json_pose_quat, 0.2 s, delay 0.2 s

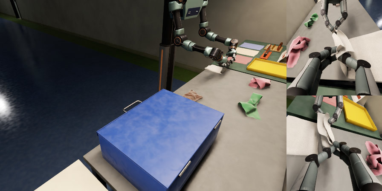R 538 -65 903, 24 77 -59, 92 2 40, 0, tips 0 -5 145, 12 4 148, -12 3 146. L 530 43 898, 25 -82 -51, -91 -2 -40, 0, tips 0 15 142, 12 3 144, -12 5 144. Base. Camera 920 -1547 1458, -57 63 -54, 74 67 0
{"right": {"position": [0.538, -0.065, 0.903], "rotation": [0.163, -0.559, -0.696, -0.420], "gripper": 0.000, "thumb": [0.000, -0.005, 0.145], "index": [0.012, 0.004, 0.148], "middle": [-0.012, 0.003, 0.146]}, "left": {"position": [0.530, 0.043, 0.898], "rotation": [0.189, 0.551, -0.673, 0.455], "gripper": 0.000, "thumb": [0.000, 0.015, 0.142], "index": [0.012, 0.003, 0.144], "middle": [-0.012, 0.005, 0.144]}, "base": [0.000, 0.000, 0.000]}

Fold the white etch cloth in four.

{"right": {"position": [0.498, -0.065, 0.899], "rotation": [0.132, -0.539, -0.701, -0.447], "thumb": [0.000, 0.010, 0.138], "index": [0.012, -0.011, 0.141], "middle": [-0.012, -0.008, 0.140]}, "left": {"position": [0.496, 0.044, 0.895], "rotation": [0.158, 0.529, -0.681, 0.480], "thumb": [0.000, -0.007, 0.131], "index": [0.012, 0.022, 0.133], "middle": [-0.012, 0.021, 0.133]}}
